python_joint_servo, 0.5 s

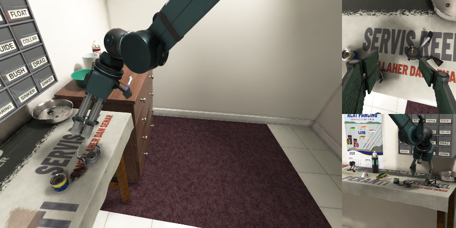R joints 8 49 137 23 73 -35, 1045 -23 92, 34 34 -88, 44 -88 -17, 92. Torso joints 170. Camera 608 302 495, 28 -76 -59, -92 -38 6
arm.servo_j([0.135, 0.854, 2.388, 0.406, 1.276, -0.616])
arm.gripper.move(0.092)
torso.move(0.170)

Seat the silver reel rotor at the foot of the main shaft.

arm.servo_j([0.030, 0.819, 2.359, 0.142, 1.353, -0.185])
